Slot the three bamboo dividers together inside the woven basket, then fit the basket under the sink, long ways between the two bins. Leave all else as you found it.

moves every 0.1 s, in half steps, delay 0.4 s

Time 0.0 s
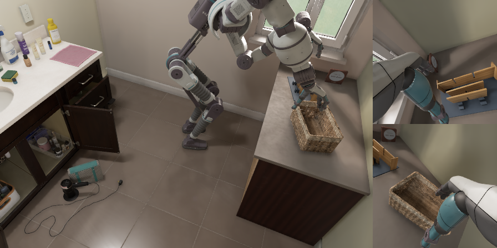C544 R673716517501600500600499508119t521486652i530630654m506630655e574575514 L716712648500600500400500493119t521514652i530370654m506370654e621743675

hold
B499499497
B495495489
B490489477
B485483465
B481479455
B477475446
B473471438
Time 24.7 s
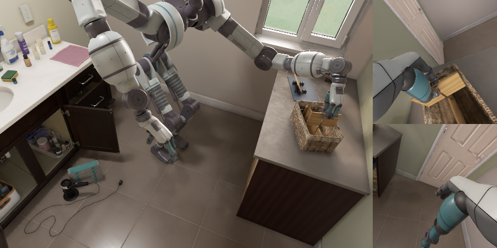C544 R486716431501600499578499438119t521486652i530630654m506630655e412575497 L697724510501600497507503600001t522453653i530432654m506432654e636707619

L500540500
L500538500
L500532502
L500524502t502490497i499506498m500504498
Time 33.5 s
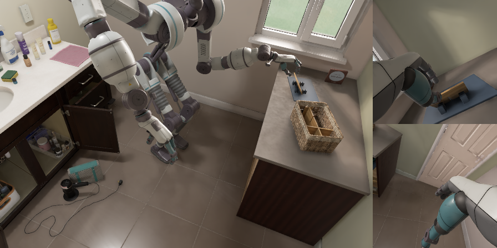C544 R486716431501600499578499438119t521486652i530630654m506630655e412575496 L696741636559580493420560510026t522465654i530419655m506419654e549763685

L530542495t500497500i500503500m500501501
L524532497t500495500i500505500m500504501
L516520499m500505500
L506510498t500497499i500503499m500501499
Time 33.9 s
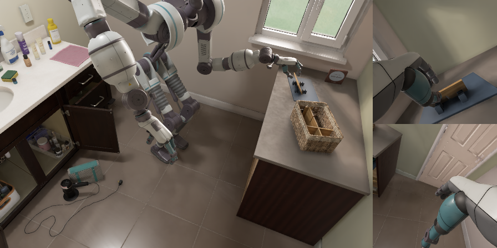C544 R486716431501600499578499438119t521486652i530630654m506630655e412575496 L700746635559580493420560510025t522464654i530420655m506419654e551763684

L502504498i500501500m500502500
Lt499500500
Lt499500500i500501500m500501500
Lt500497501i500505500m500504500
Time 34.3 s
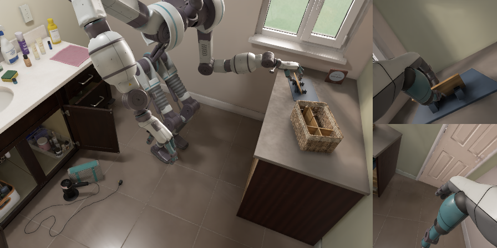C544 R486716431501600499578499438119t521486652i530630654m506630655e412575496 L706753634559580493420560510016t522460654i530424655m506423655e552764682

Lt500496500i500506500m500506500
Lt500495500i500505500
Lt500495500i500506500m500506500
Lt500495500i500506500m500506500
Lt500499499i500502499m500501499
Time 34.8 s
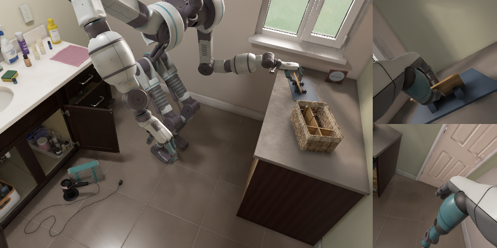C544 R486716431501600499578499438119t521486652i530630654m506630655e412575496 L706753634559580493420560510011t521458654i530428655m506426655e552764682

Lt501493497i500504497m500501498
Lt501487496i499507497m500502498
Lt501485495i499509496m500504498
hold
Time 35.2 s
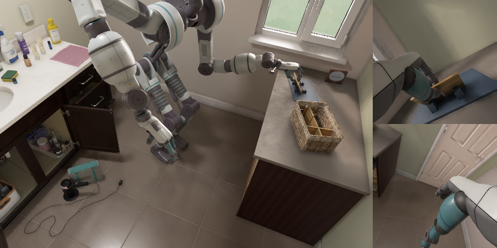C544 R486716431501600499578499438119t521486652i530630654m506630655e412575496 L706753634559580493420560510003t521455654i530432656m506432655e552764682

Li500510496m501505498
hold
hold
L494488502
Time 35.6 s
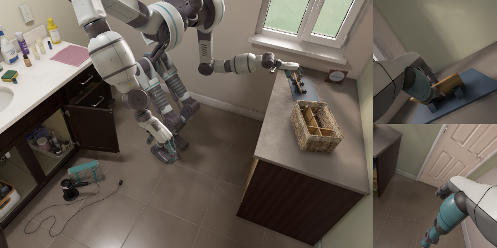C544 R486716431501600499578499438119t521486652i530630654m506630655e412575496 L706753634559580493420560510001t521453653i530432655m505431654e552764682

L490474502500500502500
L490448498502502508500
L492424494503502516500
L497406488505502526500
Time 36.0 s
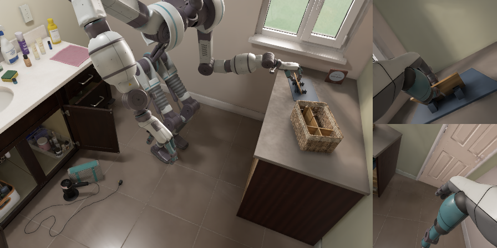C544 R486716431501600499578499438119t521486652i530630654m506630655e412575496 L705753634559580493420560509001t522453653i530432654m506432654e552764682

L501398482504504534500
L503394478506506538500
L503398476506508538500
L502412460507514532500
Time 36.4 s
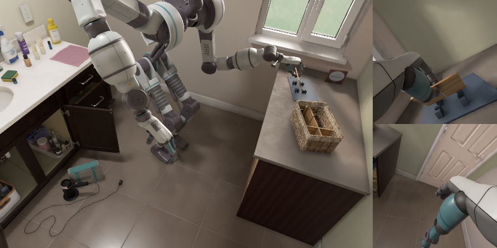C544 R486716431501600499578499438119t521486652i530630654m506630655e412575496 L703739633550586494415551511001t521453653i530433654m506432654e564761685

L499430442507522526500
L499458428507530516500
L500482420506536508500
L498498416504538504500
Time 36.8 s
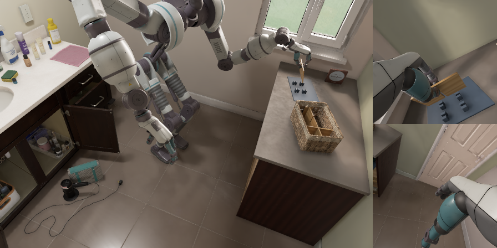C544 R486716431500600499578499438119t521486652i530630654m506630655e412575496 L703720629529596495406530517001t521453653i530433654m506431654e587753684

L498498416502536502500
L498500416502536502500
L498500414502538502500
L498500414504538504500
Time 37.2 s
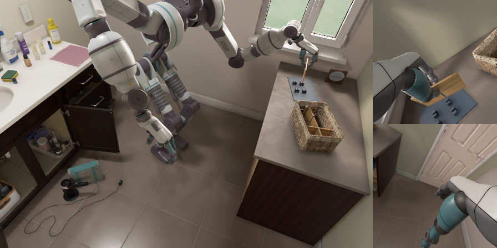C544 R486716431500600499578499438119t521486652i530630654m506630655e412575496 L702713611518598495411518543001t521453653i530433654m506431654e607742679

L498500414504536504500
L498500414502536504500
L498500414502538504500e528482449
L498500414502538502500
